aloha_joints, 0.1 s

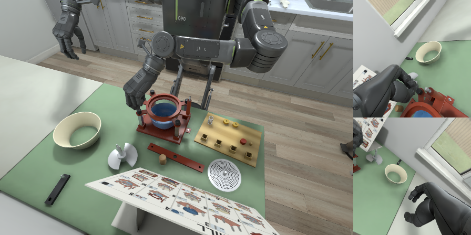R joints 122 88 -111 125 71 -67 41, 413 -374 231, 0 0 -100, 100 -1 0, 34, tips 15 22 124, 24 71 125, 7 71 125, -10 40 66, -22 39 60. L joints 83 17 -86 94 49 -64 53, 524 -64 152, 6 -4 -100, -86 50 -7, 0, tips 13 -45 121, 24 -49 125, 4 -52 126, -10 -42 60, -21 -41 54. Torso joints 271. Base. Camera 866 191 562, -62 -19 -76, -32 95 3
[1.451, 0.300, -1.499, 1.649, 0.850, -1.125, 0.931, 0.00, 0.013, -0.045, 0.121, 0.024, -0.049, 0.125, 0.004, -0.052, 0.126, -0.010, -0.042, 0.060, -0.021, -0.041, 0.054, 2.125, 1.543, -1.939, 2.185, 1.244, -1.161, 0.721, 0.35, 0.015, 0.022, 0.124, 0.024, 0.071, 0.125, 0.007, 0.071, 0.125, -0.010, 0.040, 0.066, -0.022, 0.039, 0.060, 0.271, 0.000, 0.000, 0.000]

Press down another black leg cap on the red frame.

[1.427, 0.301, -1.509, 1.645, 0.823, -1.111, 0.938, 0.00, 0.013, -0.046, 0.121, 0.025, -0.051, 0.126, 0.004, -0.052, 0.126, -0.010, -0.042, 0.060, -0.021, -0.041, 0.054, 2.126, 1.543, -1.939, 2.185, 1.244, -1.161, 0.721, 0.35, 0.015, 0.022, 0.124, 0.024, 0.071, 0.125, 0.007, 0.071, 0.125, -0.010, 0.040, 0.066, -0.021, 0.039, 0.059, 0.271, 0.000, 0.000, 0.000]
